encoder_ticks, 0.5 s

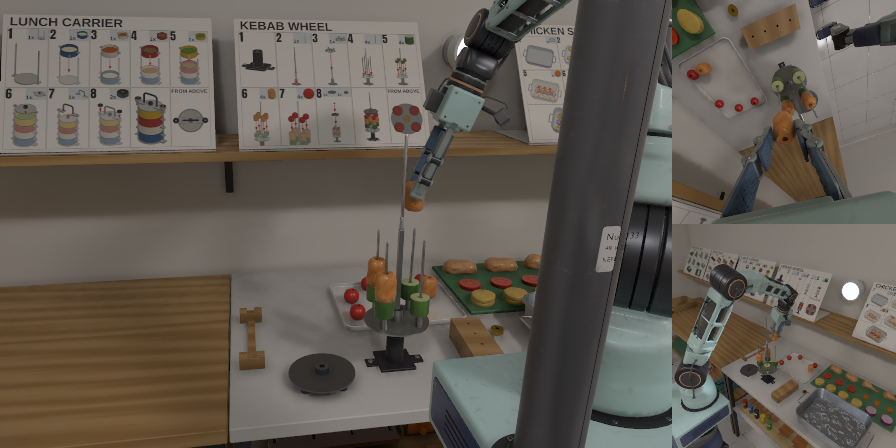R joints 39 23 40 98 8 61 -85, 522 42 349, 7 37 -93, -98 17 0, 36. Torso joints 423. Base. Camera -401 375 603, 93 -18 -32, -19 -98 1
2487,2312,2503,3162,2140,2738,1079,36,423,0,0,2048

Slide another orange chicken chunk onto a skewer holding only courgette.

2483,2343,2492,3201,2129,2676,1065,32,423,0,0,2048
